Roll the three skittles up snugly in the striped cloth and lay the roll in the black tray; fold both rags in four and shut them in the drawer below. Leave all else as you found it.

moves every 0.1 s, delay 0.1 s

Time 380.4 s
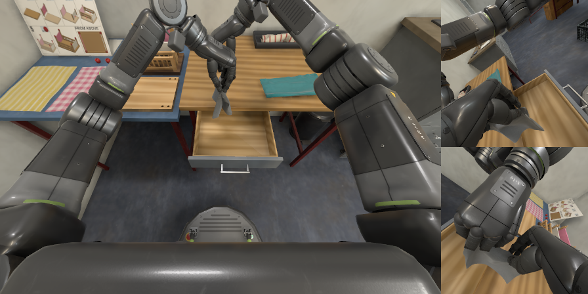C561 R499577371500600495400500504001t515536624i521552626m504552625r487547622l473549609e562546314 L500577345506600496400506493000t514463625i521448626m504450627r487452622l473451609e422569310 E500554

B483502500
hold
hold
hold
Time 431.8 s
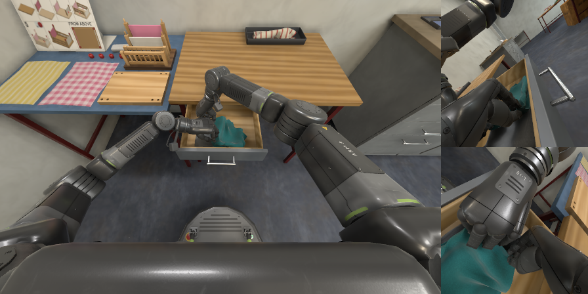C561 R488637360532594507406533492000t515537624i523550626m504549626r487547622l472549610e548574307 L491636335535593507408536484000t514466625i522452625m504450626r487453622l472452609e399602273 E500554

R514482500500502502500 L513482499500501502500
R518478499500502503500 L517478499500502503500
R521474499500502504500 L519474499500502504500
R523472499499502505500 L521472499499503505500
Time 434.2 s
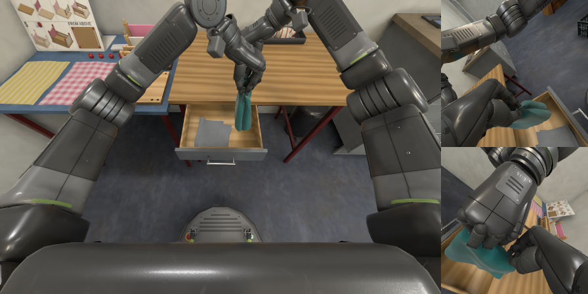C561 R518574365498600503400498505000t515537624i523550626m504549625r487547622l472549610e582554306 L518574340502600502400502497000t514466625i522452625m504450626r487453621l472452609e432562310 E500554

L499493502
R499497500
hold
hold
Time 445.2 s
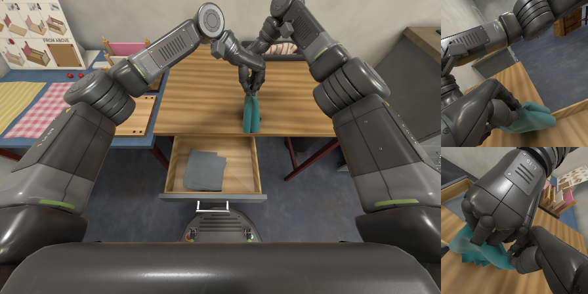C561 R525594372516597484401517502000t516537624i523550626m504549625r487547622l472549610e563552310 L524585349520597484402519493000t514466625i522452625m504450626r487453621l472452609e432559310 E500554

R478513498503499496500 L478518497502500497500e475514492
R478513498503500497500 L479518497502499497500
R479514498503500497500 L479518497503500497500
R478513498504500497500e488503500 L479517497504500497500
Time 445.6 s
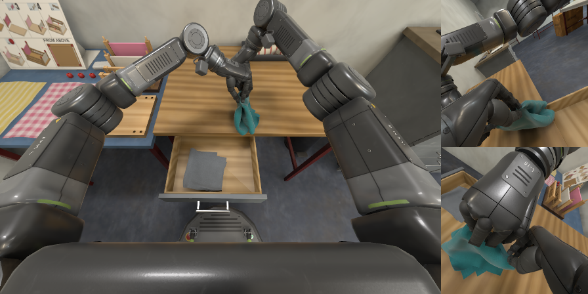C561 R517599372521597487402522502000t516537624i523550626m504549625r487547622l472549610e559555310 L516592348525596487403524493000t514466625i522452625m504450626r487453621l472452609e422565307 E500554

R478513497504499497500e488502500 L479517496504500497500
R478512497504500497500 L479517496503499497500
R477512496504500497500 L478517496503499497500
R477510497504500497500 L478516497503500497500
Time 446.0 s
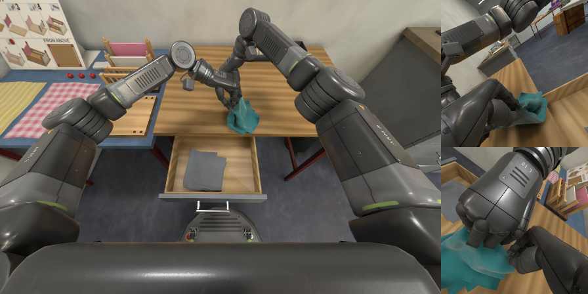C561 R509605372526596492403526503000t516537624i523550626m504549625r487547622l472549610e555557310 L509600347528596492404528494000t514466625i522452625m504450626r487453621l472452609e414571303 E500554

R477509496504499497500 L478515496503500497500
R477509496504500498500 L477515495503500497500
R476508495504500498500 L476514495504500497500
R476507496504500498500 L476513495504500497500
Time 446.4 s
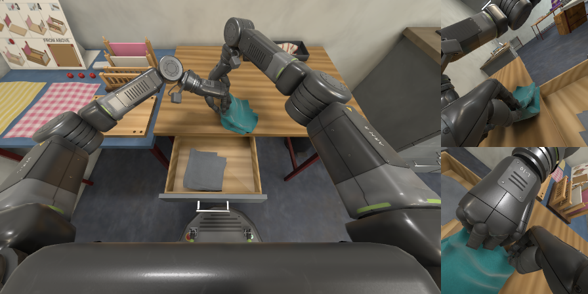C561 R500609371529596497405530504000t515537624i523550626m504549625r487547622l472549610e550558310 L500606346533594496406532495000t514466625i522452625m504450626r487453621l472452609e406576297 E500554

R476506496503499498500e479494499 L477512496503500498500
R477506496503500498500e479493500 L476511496503500499500
R479504496e481492498 L478509496
R482503496502500500500e483497499 L481506496502500500500
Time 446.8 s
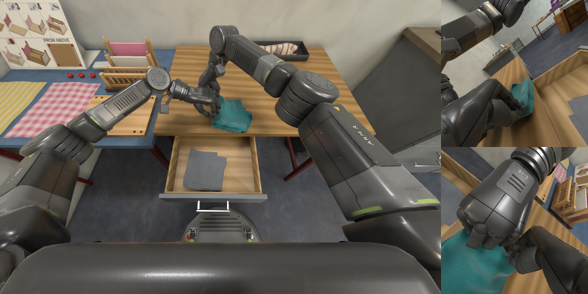C561 R491612371532595501405532505000t515537624i523550626m504549625r487547622l472549610e544557310 L491611345535594501407535496000t514466625i522452625m504450626r487453621l472452609e399580291 E500554

R488501498 L487503498
R492501498 L491502499
L496501499
R499499498
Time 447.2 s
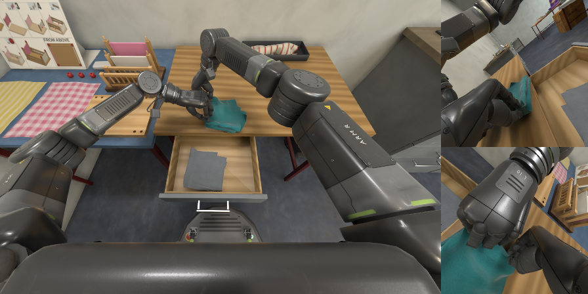C561 R485613370533594503406532505000t515537624i523550626m504549625r487547622l472549610e539556309 L485613345536593502407536497000t514466625i522452625m504450626r487453621l472452609e395581288 E500554

hold
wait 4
R503499499 L503499499
R504499500 L504499500e501498502
Le501498502
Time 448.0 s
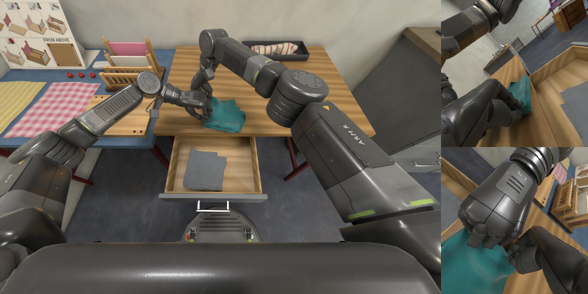C561 R485613370532595503405532505000t515537624i523550626m504549625r487547622l472549610e539556309 L484613345536593502407536497000t514466625i522452625m504450626r487453621l472452609e395581287 E500554

L502499500
hold
hold
R501495499
R501492500t501510497i498495498m500500499r500503500l499503500
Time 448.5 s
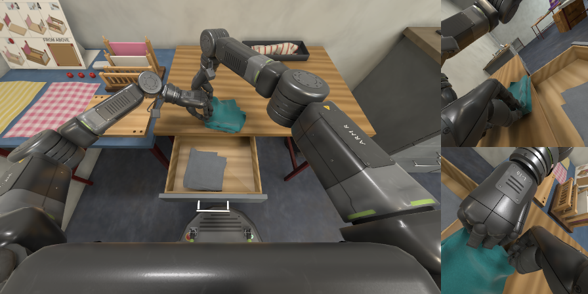C561 R485613370532595503405532505000t515537624i523550626m504549625r487547622l472549610e539556309 L485613345535593502407535497000t514466625i522452625m504450626r487453621l472452609e395580288 E500554

Rt500500499i499506500m500509500r500511501l499512501
R501496499t500491500i500515500m500512500r500514500l500518500
Rt500488501i499515501m500516501r500517501l500515500
R502497499i499513500m500511500r500510499l501506499
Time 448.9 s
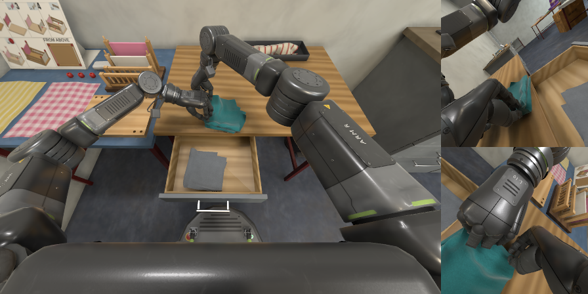C561 R485612371532595503405532505005t515536623i522556626m504556625r487557622l471560610e538555309 L485613345535593502407536497000t514466625i522452625m504450626r487453621l472452609e395580288 E500554

R504489500500500503500i499505500r500506499l501505499
R509481501500500506500i500501499
R517477500500499509500l500503500
R526480497500498511500
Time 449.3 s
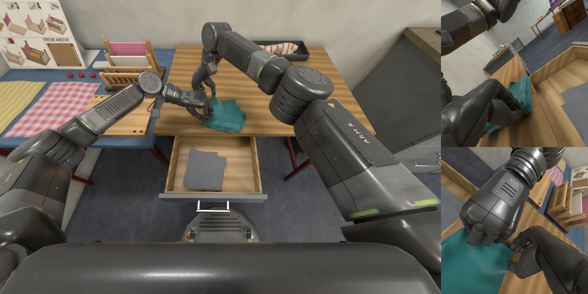C561 R486608371529596503404529505026t515526625i521567626m504567625r487567621l473569609e541555310 L485613345536593502407536497000t514466625i522452625m504450626r487453621l472452609e395580288 E500554

R539486493499497512500
R549493490498496512500e563511496
R554497487498495511500
R554499485498495511500
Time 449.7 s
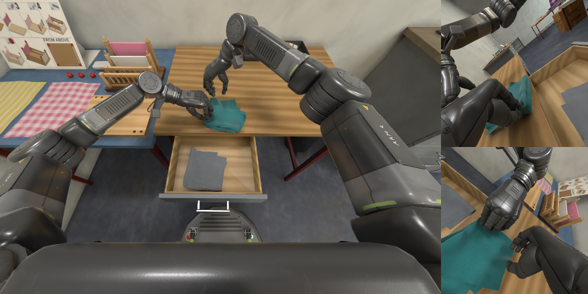C561 R499603369515599503401515501026t515526625i521567625m504567625r487568621l473570609e562557310 L485613345535593502407536497000t514466625i522452625m504450626r487453621l472452609e395580288 E500554

R548504480499494509500
R541509475499494506500
R532513470499494504500
R525515469499495504500
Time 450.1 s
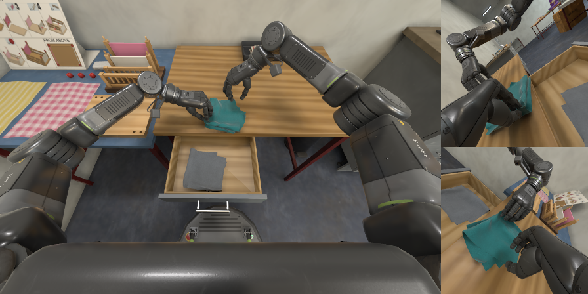C561 R516605362502600502400503494026t515526625i521567625m504567625r487568621l473570609e583564304 L485613345535593502407535497000t514466625i522452625m504450626r487453621l472452609e395580288 E500554

R517513474499496503500e526510484
R510510481
R504505490500499501500 L500499499
hold
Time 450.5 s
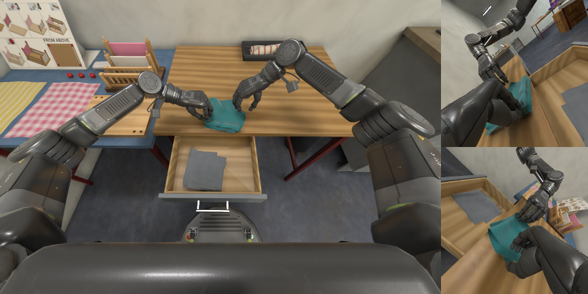C561 R524610353499600502401499488026t515526625i521567625m504567625r487568621l473570609e594568297 L485613345535594502407535497000t514466625i522452625m504450626r487453621l472452609e395580288 E500554

hold
hold
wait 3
R499499500
hold
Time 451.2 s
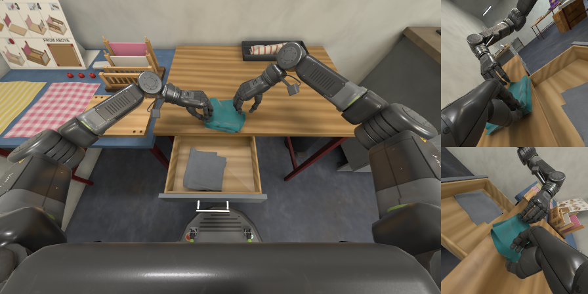C561 R524610352498600502401498488026t515526625i521567625m504567625r487568621l473570609e595569297 L485613345535594502407535497000t514466625i522452625m504450626r487453621l472452609e395580288 E500554

hold
hold
R501501499
R501504498
R502508498
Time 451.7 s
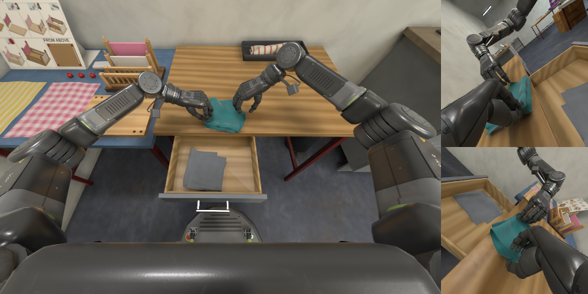C561 R524611352498600502401498488026t515526625i521567625m504567625r487568621l473570609e595569297 L485613345535594502407535497000t514466625i522452625m504450626r487453621l472452609e395580288 E500554

R502510497
R502511498
R502510498
R501508498
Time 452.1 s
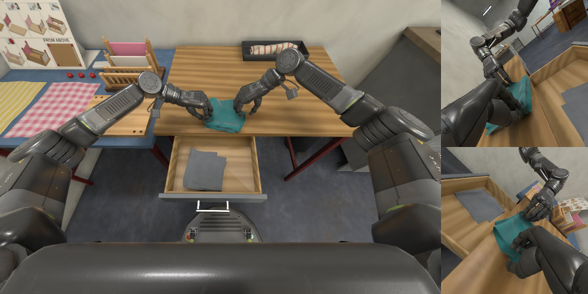C561 R524615351498600502401498488026t515526625i521567625m504567625r487568621l473570609e596571296 L485613345535594502407535497000t514466625i522452625m504450626r487453621l472452609e395580288 E500554

R501505498
R500502499
R500500499
hold
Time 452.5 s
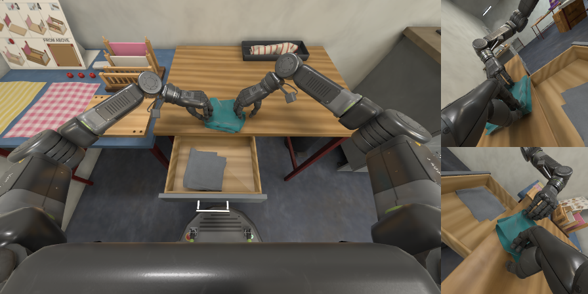C561 R525617351498600502401498488026t515526625i521567625m504567625r487568621l473570609e596572295 L485613345535594502407535497000t514466625i522452625m504450626r487453621l472452609e395580288 E500554

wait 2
Rt500506500i500495500m500495500r500496500l500495500
hold
Rt500506500i500495500m500495500r500496500l500495500
Rt500505500i500495500m500495500r500496500l500495500
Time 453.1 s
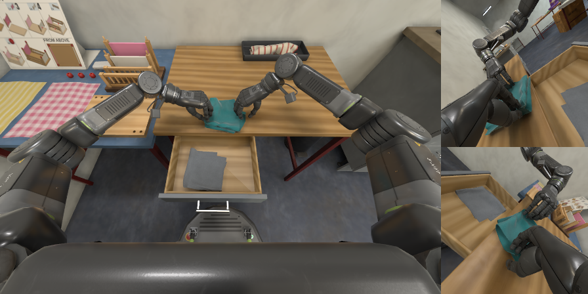C561 R525617351498600502401498488019t515530625i521563625m504564625r487565621l473567609e596572295 L485613345535594502407535497000t514466625i522452625m504450626r487453621l472452609e395580288 E500554

Rt500505500i500495500m500495500r500496500l500495500
Rt499505500i500495500m500495500r500496500l500495500
Rt499505500i500494500m500495500r500496500l500495500
Rt500505500i500494500m500495500r500496500l500495500
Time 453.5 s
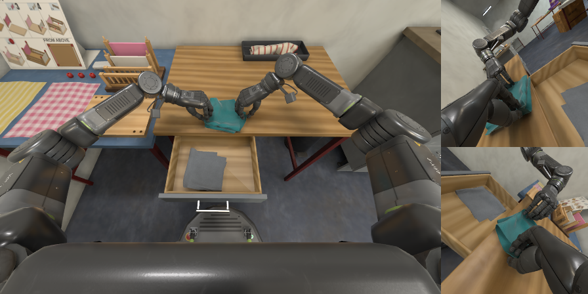C561 R525617351498600502401498488007t515536625i521558626m504558625r487560621l473561609e596572295 L485613345535594502407535497000t514466625i522452625m504450626r487453621l472452609e395580288 E500554

Rt500506500i500494500m500495500r500496500l500494500
Rt500507500i500493499m500494500r500496500l500494500
Rt500508499i500492498m500494500r500495500l500494500
Rt500505498i499495498m501498499r500495500l500495500
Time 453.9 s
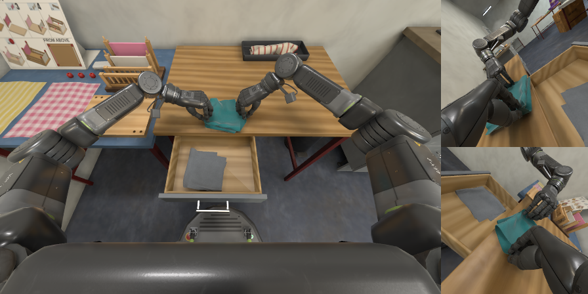C561 R525617351498600502401498488000t515538626i522554627m503553626r487555621l472554610e596572295 L485613345535594502407535497000t514466625i522452625m504450626r487453621l472452609e395580288 E500554

Rt501514496i499491497m501494498r500493500
Rt501520494i498489496m501493497
Rt502524492i499488495m501492496
hold
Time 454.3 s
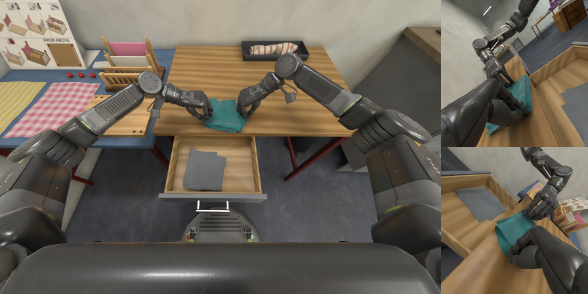C561 R525617351498600502401498488000t515538626i521551626m504552627r487548622l472549610e596572295 L485613345535594502407535497000t514466625i522452625m504450626r487453621l472452609e395580288 E500554

hold
hold
hold
hold
Rm500491496
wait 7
R500496500
R500493500
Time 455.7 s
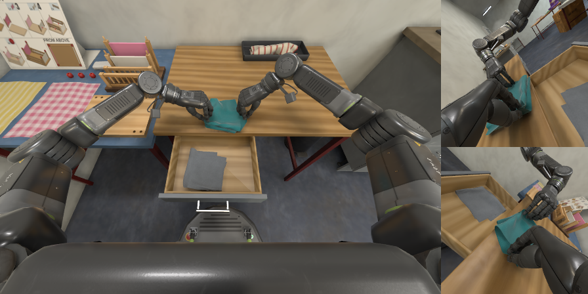C561 R525617351498600502401498488000t516539626i524552626m504552627r487547621l472549610e596572295 L485613345535594502407535497000t514466625i522452625m504450626r487453621l472452609e395580288 E500554

R499490501
R498489502500499500500
R497491505500497500500
R497493509500495500500
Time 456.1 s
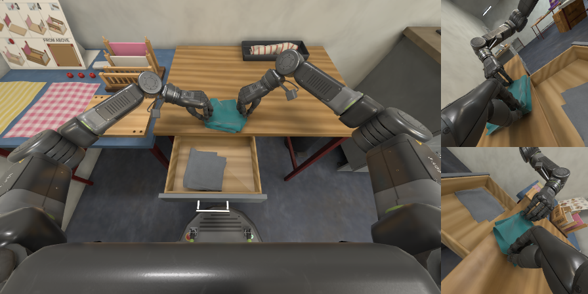C561 R524614352498600502401498488000t516539626i524552626m504552627r487547621l472549610e595571296 L485613345535594502407535497000t514466625i522452625m504450626r487453621l472452609e395580288 E500554

R497495513500494500500
R497497514500494500500
R496500514500494499500
R496502513500495499500
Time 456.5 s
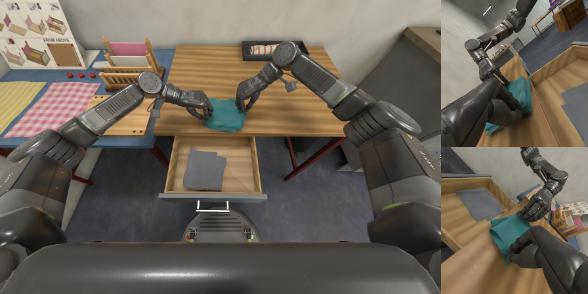C561 R523613356497600501402498481000t516539626i524552626m504552627r487547621l472549610e589569300 L485613345535594502407535497000t514466625i522452625m504450626r487453621l472452609e395580288 E500554

R496504512500495500500
R497506509500496500500
R497506507501497500500
R498504504501498500500
